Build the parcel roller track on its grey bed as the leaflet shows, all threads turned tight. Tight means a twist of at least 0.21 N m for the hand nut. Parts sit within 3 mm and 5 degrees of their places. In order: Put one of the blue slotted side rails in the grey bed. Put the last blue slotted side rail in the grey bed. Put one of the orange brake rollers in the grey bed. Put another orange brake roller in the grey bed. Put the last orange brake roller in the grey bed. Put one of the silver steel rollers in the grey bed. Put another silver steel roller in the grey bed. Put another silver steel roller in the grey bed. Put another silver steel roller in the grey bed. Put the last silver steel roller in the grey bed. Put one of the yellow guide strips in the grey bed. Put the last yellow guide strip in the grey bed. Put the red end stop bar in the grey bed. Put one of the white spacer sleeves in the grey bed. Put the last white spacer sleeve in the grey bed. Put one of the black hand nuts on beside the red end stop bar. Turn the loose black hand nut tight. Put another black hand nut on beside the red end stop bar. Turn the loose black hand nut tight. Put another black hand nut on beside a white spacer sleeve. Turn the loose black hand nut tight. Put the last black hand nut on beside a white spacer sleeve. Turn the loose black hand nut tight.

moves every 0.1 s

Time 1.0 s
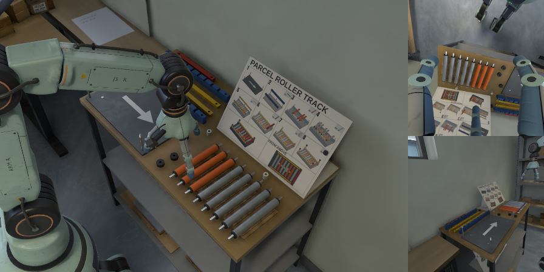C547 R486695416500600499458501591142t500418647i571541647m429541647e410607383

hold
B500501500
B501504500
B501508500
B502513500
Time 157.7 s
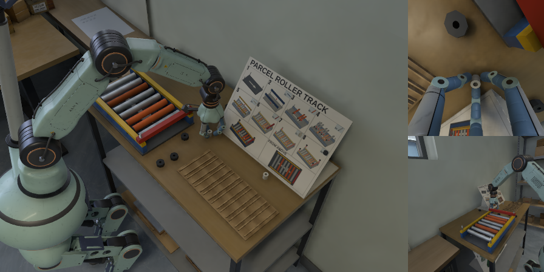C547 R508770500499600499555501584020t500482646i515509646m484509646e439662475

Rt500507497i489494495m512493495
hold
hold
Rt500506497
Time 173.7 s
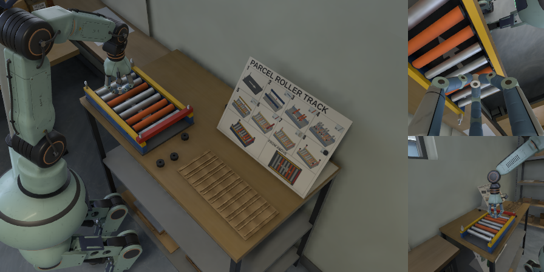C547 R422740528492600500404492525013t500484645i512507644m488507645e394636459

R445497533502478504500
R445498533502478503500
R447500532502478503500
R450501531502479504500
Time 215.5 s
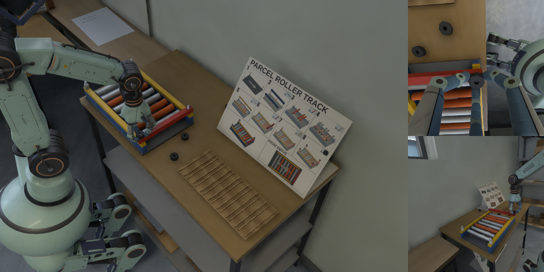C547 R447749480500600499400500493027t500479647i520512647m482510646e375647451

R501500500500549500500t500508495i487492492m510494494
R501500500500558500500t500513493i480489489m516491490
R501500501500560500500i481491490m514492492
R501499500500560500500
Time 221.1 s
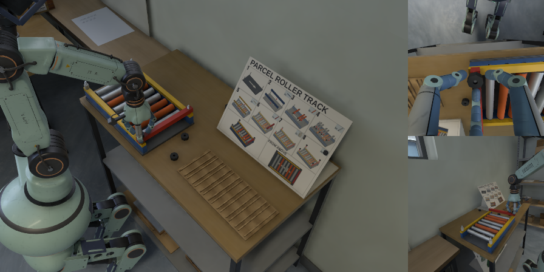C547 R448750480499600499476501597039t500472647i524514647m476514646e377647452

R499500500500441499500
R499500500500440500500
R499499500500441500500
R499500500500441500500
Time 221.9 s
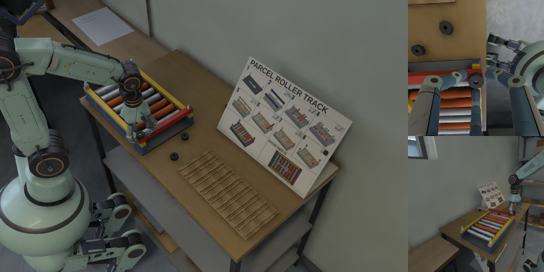C547 R447750480500600499401500485039t500472647i524514647m476514646e375647451

hold
R500500500500500500500
hold
Rt500506500i495497500m505497500
R500500500500503500500t500512500i490494500m510494500
R501500501500508500500t500509500i492496500m507496500
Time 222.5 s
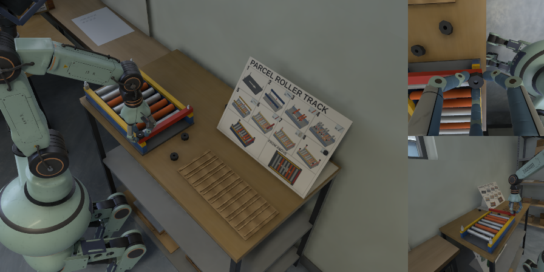C547 R447750480500600499401500488027t500479647i519511647m482510647e375647451

R501500501500528500500t500503498i495497498m504497498
R500500501500548500500t500508495i489493493m509495494
R501500500500558500500t500513493i482490489m515491491
R501499500500560500500t500514493i482491490
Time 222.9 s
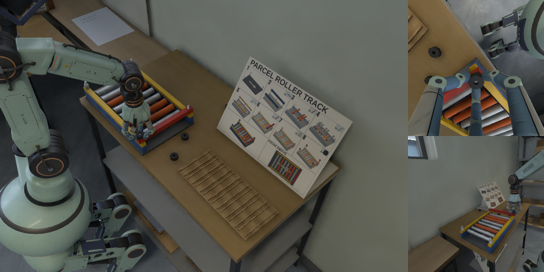C547 R448750480500600499417501555023t500480646i518510646m485509645e376647451

R501499500500560500500m513493493
R501499500500560500500
R501499500500559500500
R500499499500559500500
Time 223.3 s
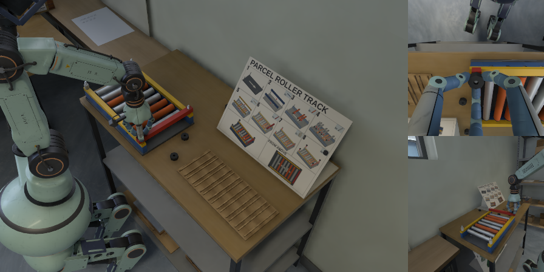C547 R448750479500600499491501600023t500480646i518510646m485509645e377647452

R500499499500560500500
R500499500501560500500
R500499500501560500500
R500499499500559500500
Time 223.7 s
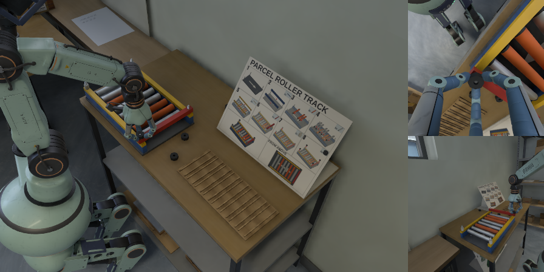C547 R448750479500600499572501569023t500480646i518510646m485509645e376647452

R499499500500560501500
R499499500501560500500
R499499500501560500500
R499499500500558500500
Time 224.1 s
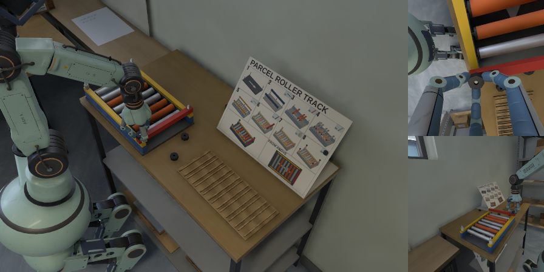C547 R448750478500600500599500487023t500480646i518510646m485509645e375647452

R500499501500546500500
R500499501500532500500
R500499501501525500500m512492493
R500499501501523500500
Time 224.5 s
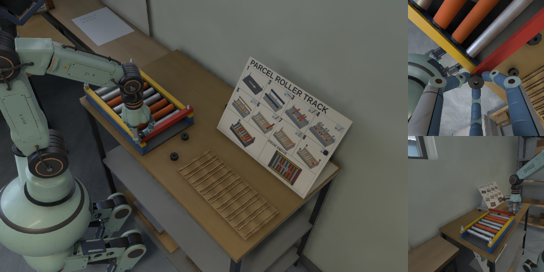C547 R447750478500600500582500443023t500480646i518510646m485509645e375647452

R500499501500523500500
R500499501500523500500
R500499501500523500500
R500499501500522500500
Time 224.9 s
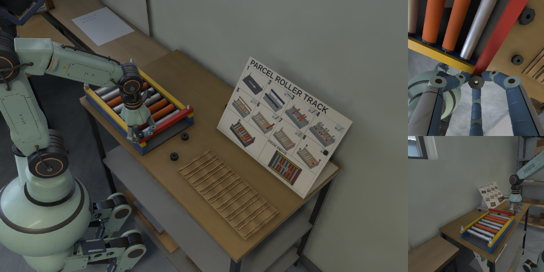C547 R447750478500600500558500418023t500480645i519509646m485510645e375647452

R500499501500522500500i481492490m511490493
R501499501500522500500
R501499501500517500500
R501499501500511500500
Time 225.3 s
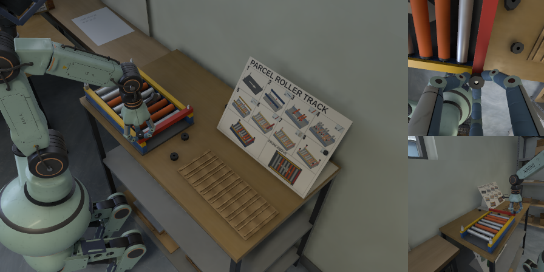C547 R447750479500600500534500406023t500480645i519508646m486510645e375647451

R501499500500508499500i480494490m510489494
R501499500500508499500
R501499500500508500500
R501499500500508500500i479495490m509489494
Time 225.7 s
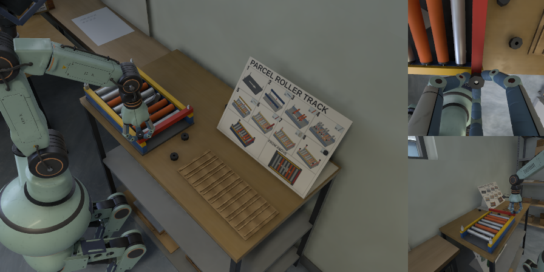C547 R447750479501600500523500403023t500480645i520508646m486509645e375647451

R501499500500508500500
R501499500500508500500
R501499500500508500500i478496489
R501499500500508500500
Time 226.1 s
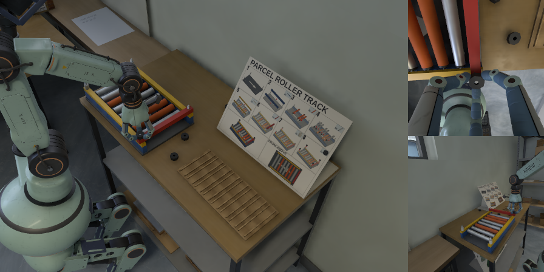C547 R447750479501600500511500401022t500480645i520508646m485509645e375647451

R501499500500508500500
R500500500500499500500
hold
Rt501511495i478497489
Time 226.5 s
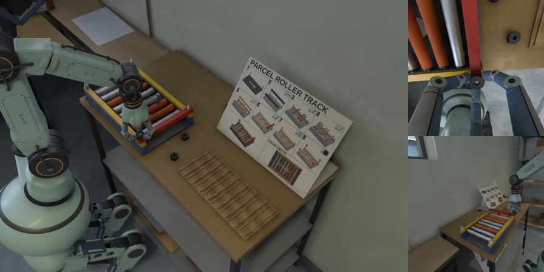C547 R447750479501600500511500401022t500481645i519509646m485509645e375647451

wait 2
Rt501509496i483497492m507492495
Rt500503499i494499498m502497499
Rt500499500i501500500m499500500
Rt500497500i502502500m497502500
Rt500495500i503503500m496502500
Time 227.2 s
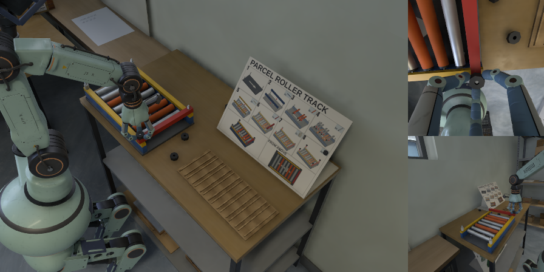C547 R447750479501600500511500401027t500479646i522509646m483510645e375647451

hold
Rm496502500
Rt500498500i501502500m496502501
Rt500498500m496502501
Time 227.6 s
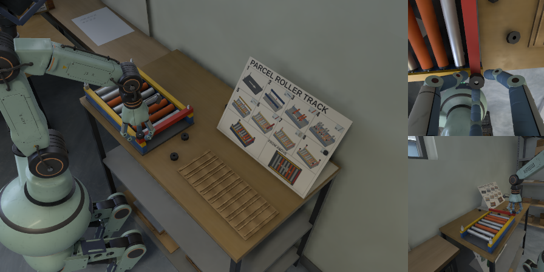C547 R447750479501600500511500401034t500475646i524512646m479512645e375647451

R500499500t500498501m497502501
Rt500498501
Ri500501501m499501501
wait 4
R500501500
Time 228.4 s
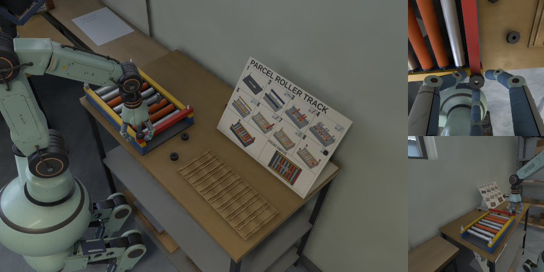C547 R447750479501600500511500401039t500472646i524514647m476514647e374647451

hold
hold
hold
R500494500500499500500
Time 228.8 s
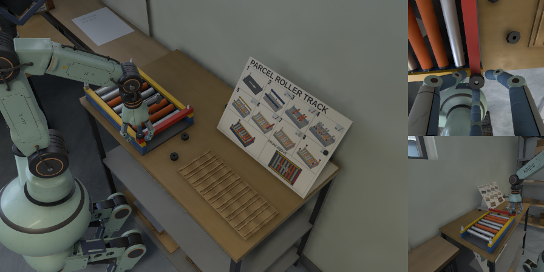C547 R447750479501600500511500401039t500472646i524514647m476514647e375647451

R502487499500497500500
R510483497500490500500
R519483495500480500500
R530492492500468500500
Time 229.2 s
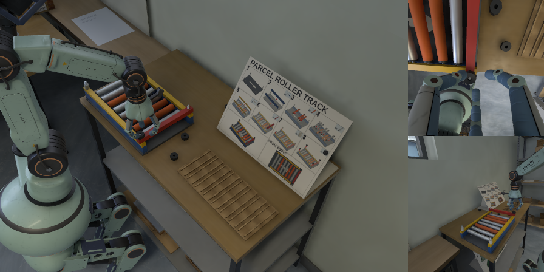C547 R453743477501600500533500406039t500472647i524514647m476514647e375647452

R538504490500458500500
R543518488500452500500
R544528487500451499500
R537534489500459499500
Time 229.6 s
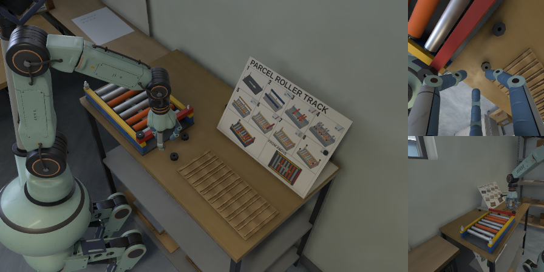C547 R471752472499600500585501448039t500472647i524514647m476514647e392649459

R528535492500469499500
R515527496500482499500
R504517499
R500509500
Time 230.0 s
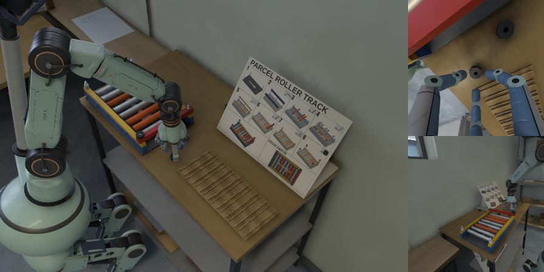C547 R476762471499600501595501468039t500472647i524514647m476514647e404652461

hold
hold
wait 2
R499503501500499500500
R499508501
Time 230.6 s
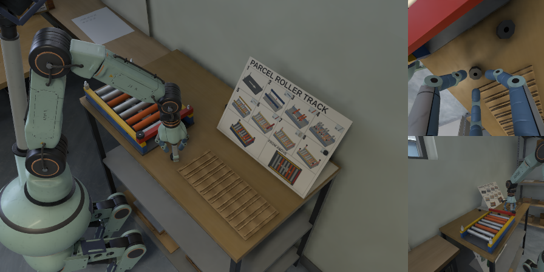C547 R476763471500600500595500469039t500472647i524514647m476514647e405652461

R500513500499499500500
R500516500
R500514500
R500510500
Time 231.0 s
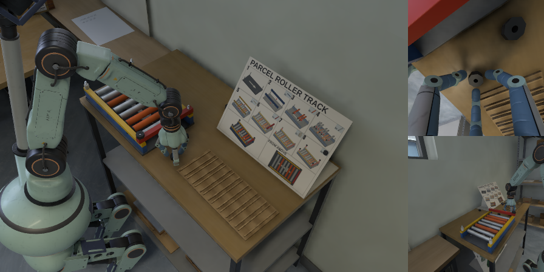C547 R476769471499600500595500470039t500472647i524514647m476514647e408653462

hold
R500501500
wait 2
Rt500505500i495497500m505497500
hold
